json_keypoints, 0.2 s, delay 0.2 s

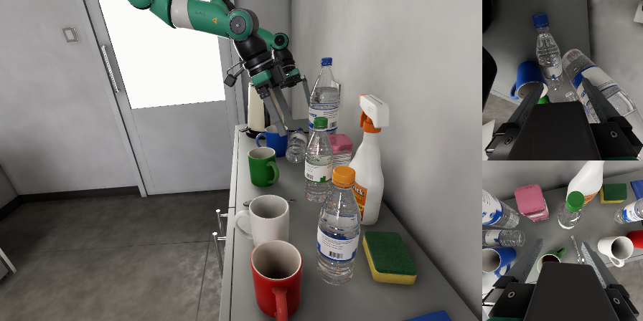R 136 -244 196, 35 -12 -93, -32 -95 0, 80. L 215 19 143, 17 -48 -86, 92 -24 32, 80. Base. Camera 51 -842 414, -5 89 -46, 100 1 -10
{"right": {"points": [93.6, -229.6, 307.4, 151.7, -196.4, 195.9, 120.1, -291.3, 196.1]}, "left": {"points": [194.8, 77.0, 246.4, 261.0, 6.9, 159.1, 169.3, 31.0, 127.5]}, "base": [0.0, 0.0, 0.000]}

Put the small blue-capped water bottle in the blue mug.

{"right": {"points": [93.7, -229.6, 307.3, 151.8, -196.3, 195.9, 120.2, -291.2, 196.0]}, "left": {"points": [222.4, 79.0, 190.5, 268.5, 10.6, 90.0, 172.3, 35.6, 78.6]}, "base": [0.0, -0.1, 0.000]}
